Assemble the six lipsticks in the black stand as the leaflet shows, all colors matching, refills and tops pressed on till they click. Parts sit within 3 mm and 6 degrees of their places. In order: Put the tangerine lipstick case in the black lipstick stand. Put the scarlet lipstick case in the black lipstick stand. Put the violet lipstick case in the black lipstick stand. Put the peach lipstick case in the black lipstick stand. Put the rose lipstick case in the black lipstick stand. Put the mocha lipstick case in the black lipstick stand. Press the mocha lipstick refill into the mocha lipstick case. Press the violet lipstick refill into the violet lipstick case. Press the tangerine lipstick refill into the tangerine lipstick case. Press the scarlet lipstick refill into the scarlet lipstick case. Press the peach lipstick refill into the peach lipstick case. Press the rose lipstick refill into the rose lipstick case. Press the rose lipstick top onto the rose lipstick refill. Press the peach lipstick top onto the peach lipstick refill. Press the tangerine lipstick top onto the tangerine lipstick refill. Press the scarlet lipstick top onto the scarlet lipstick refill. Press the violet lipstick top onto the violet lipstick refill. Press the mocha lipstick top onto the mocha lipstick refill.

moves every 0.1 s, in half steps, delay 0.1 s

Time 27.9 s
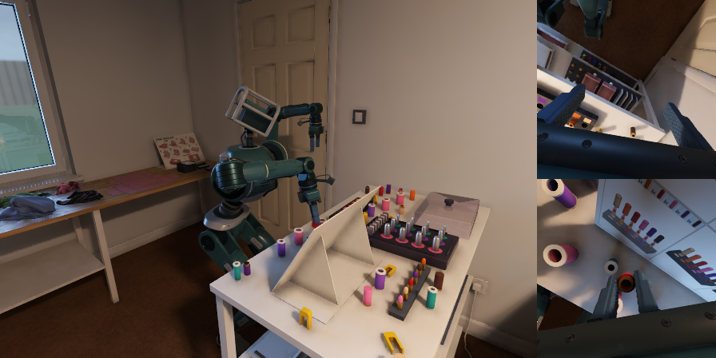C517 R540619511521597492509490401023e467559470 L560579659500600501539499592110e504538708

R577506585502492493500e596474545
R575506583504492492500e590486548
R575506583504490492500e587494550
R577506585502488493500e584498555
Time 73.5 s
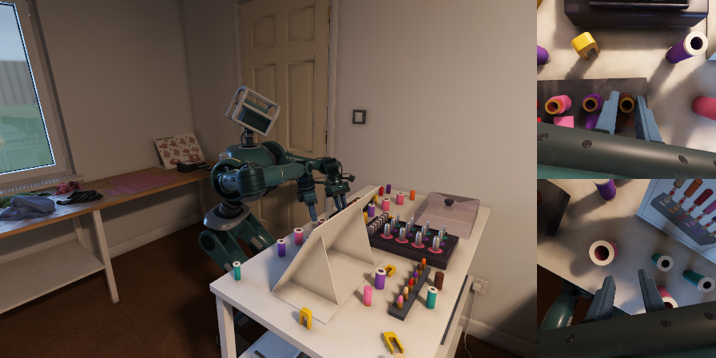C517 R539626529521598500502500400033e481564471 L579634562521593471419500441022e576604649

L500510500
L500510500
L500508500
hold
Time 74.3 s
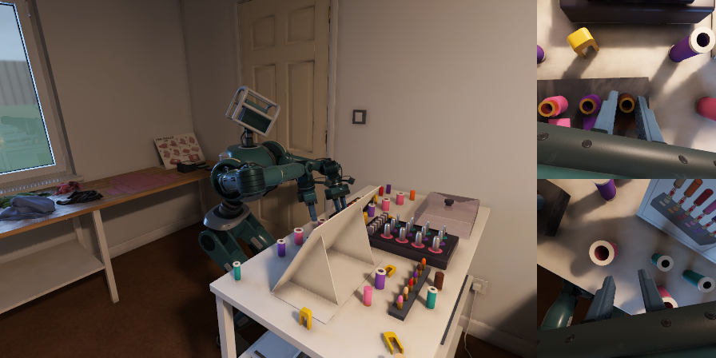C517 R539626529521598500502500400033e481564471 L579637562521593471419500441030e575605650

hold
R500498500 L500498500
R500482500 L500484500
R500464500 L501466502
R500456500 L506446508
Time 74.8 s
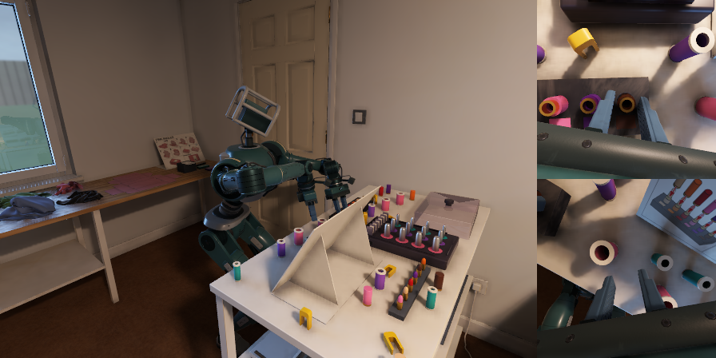C517 R539625529521598500502500400033e481564472 L579636562521593471419500441032e575604649

R500464500 L511438520
R500478500 L524442545
L536456569
L545468587
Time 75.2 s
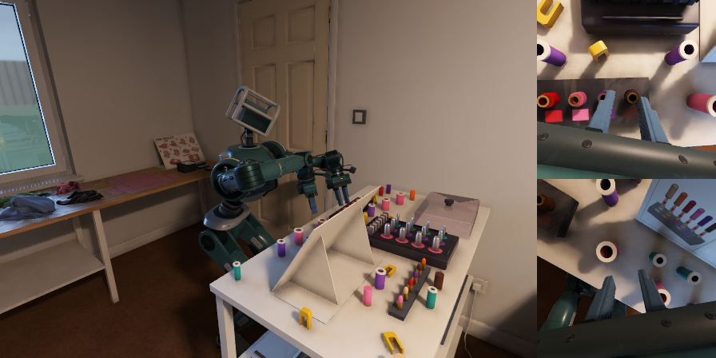C517 R539617529521598500502500400033e480561472 L581624567521593471419500441032e576598653

L549476594501500502500
L546480591
L543484584
L534488567
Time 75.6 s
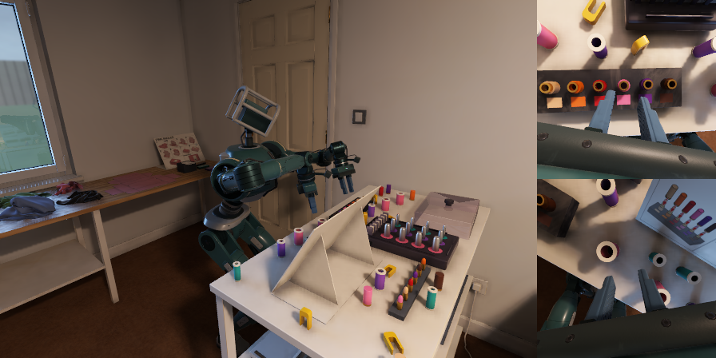C517 R539617529521598500502500400033e480561472 L591618586521593471419500441032e573596670

L526490548
L515494524
hold
L500500500
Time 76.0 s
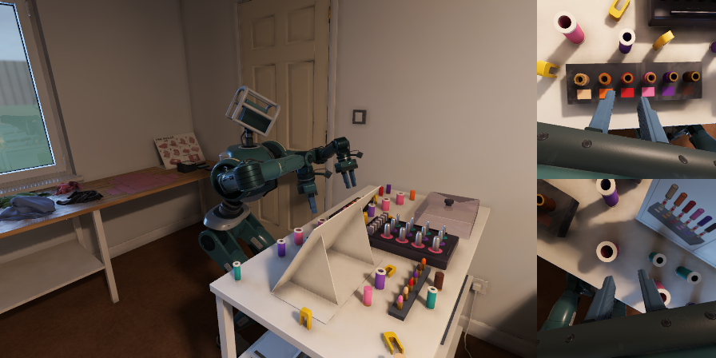C517 R539617529521598500502500400033e480561472 L596616597521593470419500442032e570595679

hold
hold
B499501496
B499502489
B499504480
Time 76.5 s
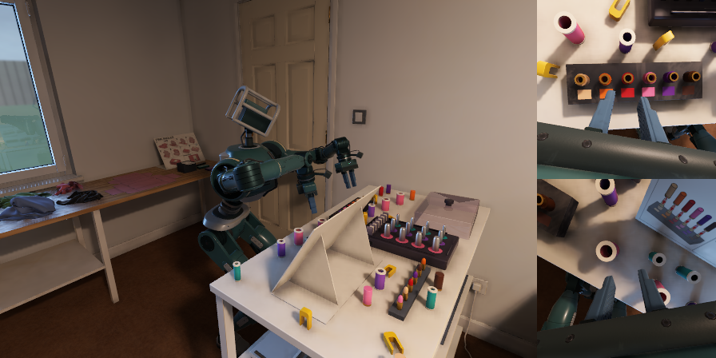C517 R539617529521598500501500400033e480561472 L596616596521593471419500442032e570595679

B499505472
B498506464
B497507457
B497509450
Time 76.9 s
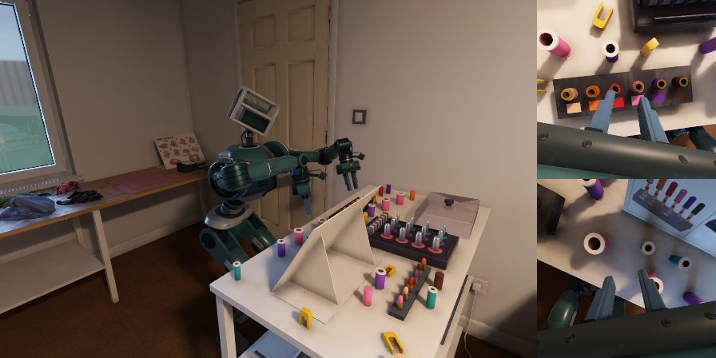C517 R532617525521598498492500400033e470561473 L596616587518593469414500449032e576595672

B497511444
B497512438
B497512432
B497513427
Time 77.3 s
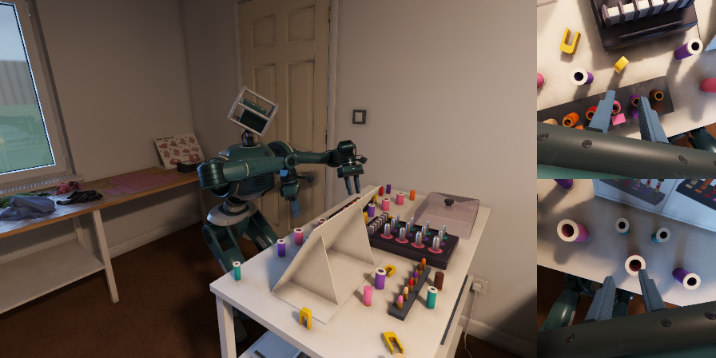C517 R520617519520598494475500403033e450561479 L592616570512593466406500465032e587595658

B496514423
B496515420
B496515417
B496515415
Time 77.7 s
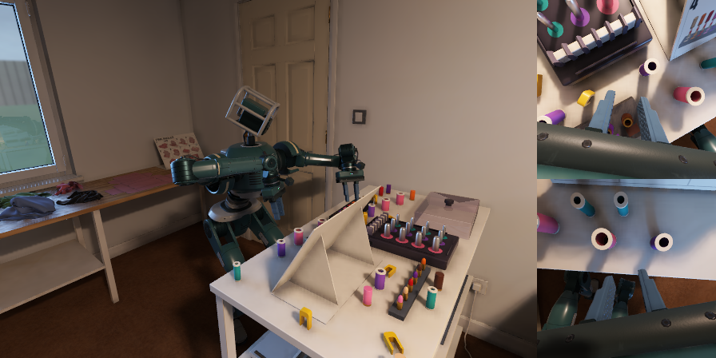C517 R501617515519598490454500411033e425561491 L583616548504593464401500487032e599595636

B496515415
B496516415
B497516415
B497515416
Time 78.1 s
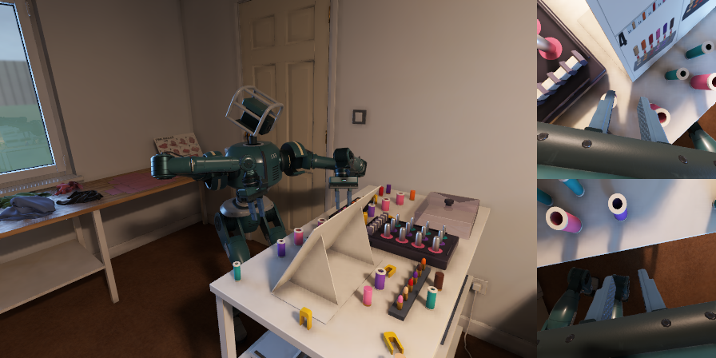C517 R481617516515598486433500426033e401561511 L568616527495593465401500512032e605595608

B496515418
B496514422
B496514425
B497513430
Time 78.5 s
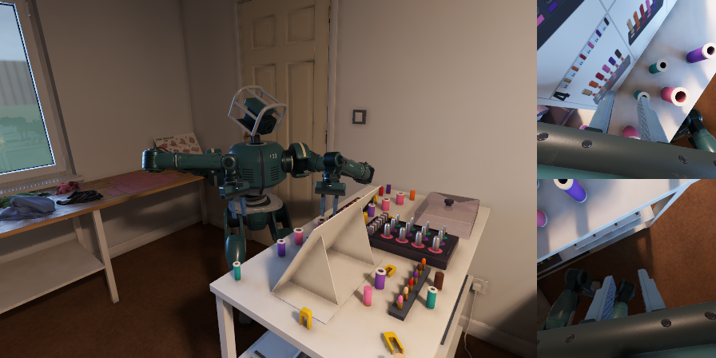C517 R462617521512598482418500443033e383561536 L550616511487593467406500535032e604595581

B497512435
B497510440
B497509447
B498508454
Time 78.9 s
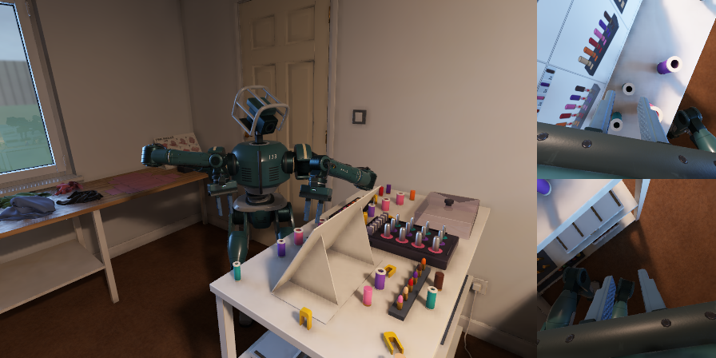C517 R448617528508598481408500460033e373561558 L532616502481593470415500552032e599595560

B498507461
B498506468
B499504477
B499503485
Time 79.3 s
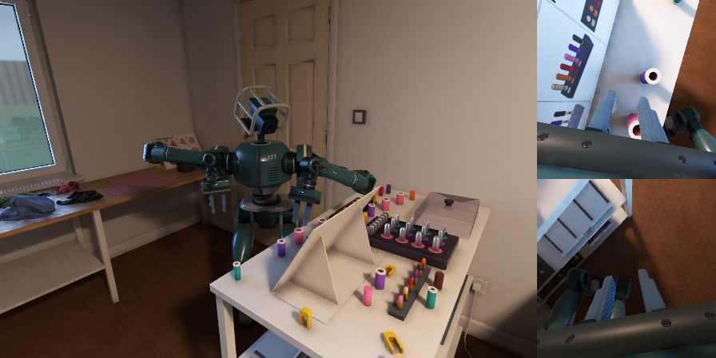C517 R441617533506598480405500470033e370561573 L522616498478593472421500561032e594595547

B500501493
hold
hold
hold
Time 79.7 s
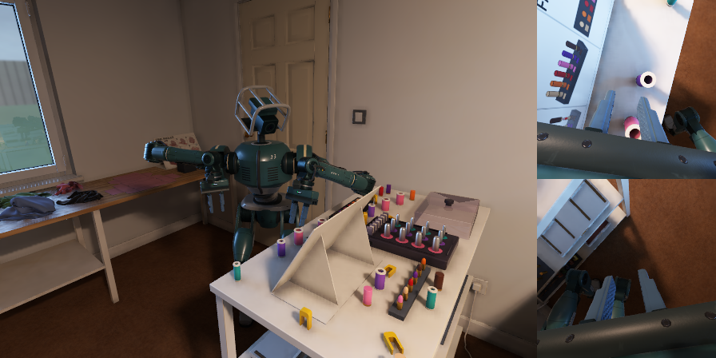C517 R440617534506598480404500472033e369561576 L520616497477593472422500563032e592595544

hold
L506488498508488504500
L515476496515474509500
L521466494520462512500
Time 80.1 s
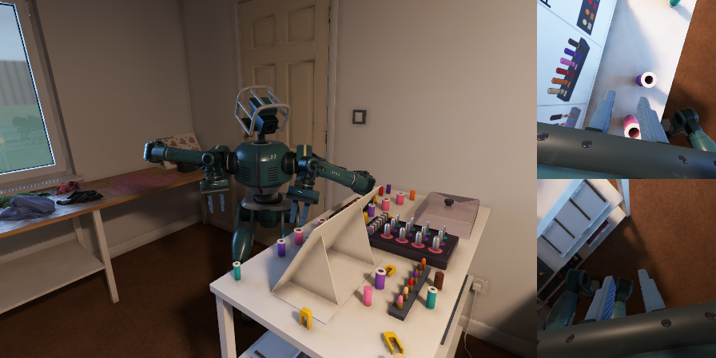C517 R440617534506598480404500472033e369561576 L521614497477594474419496558032e592595544

L526466491524454514500
L527464489527448517500
L527464489524448519500
L527466489522448521500
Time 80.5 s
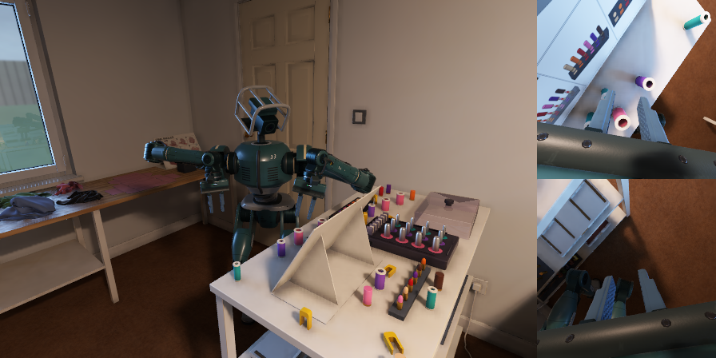C517 R440617534506598480404500472033e369561576 L526607495474595483406478525032e592592544

L528464487521448522500
L530464486519448523500
L530462486517448525500
L530464483516446526500
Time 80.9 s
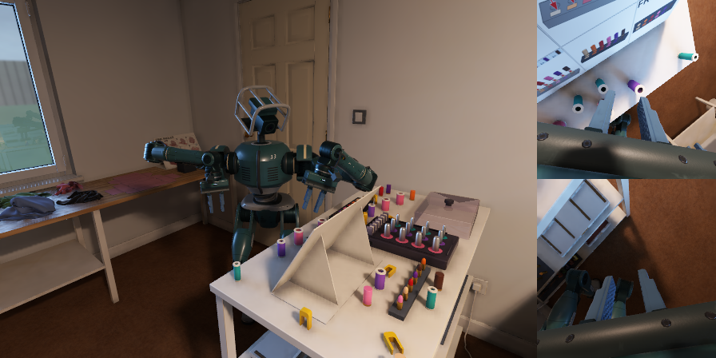C517 R440617534506598480404500472033e369561576 L532599493464592485409462485032e594590545

L530462480515446524500
L533462481512446524500e521486519
L533462481512446524500
L536462481513446523500
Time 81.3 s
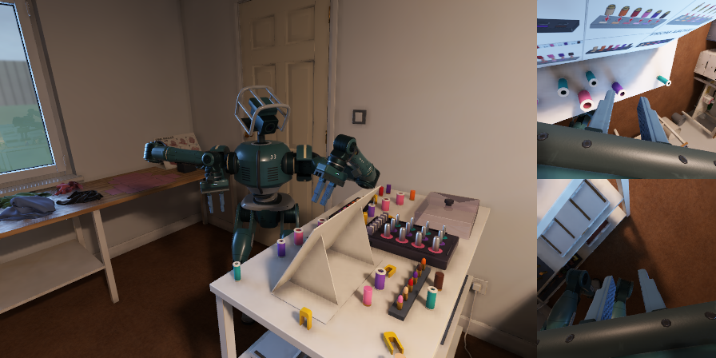C517 R440617534506598480404500472033e369561576 L539591489455587478430451448032e598589549

L536462478516446523500
L536464478518446522500
L536464478519448523500
L536466481521448522500
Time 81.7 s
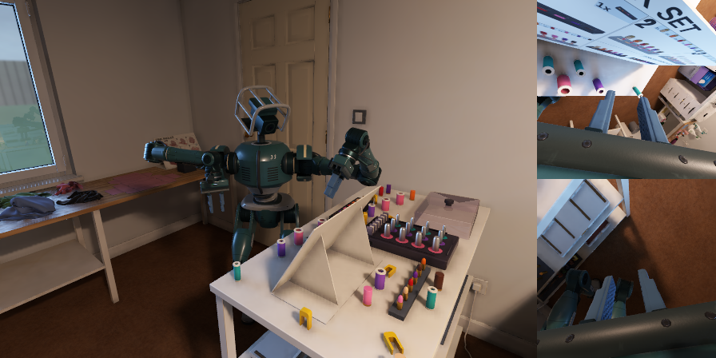C517 R440617534506598480404500472033e369561576 L546583485452582470465450421032e600587551

L535470482522450524500
L535474482522450524500
L535476482523450525500
L533478483523450525500
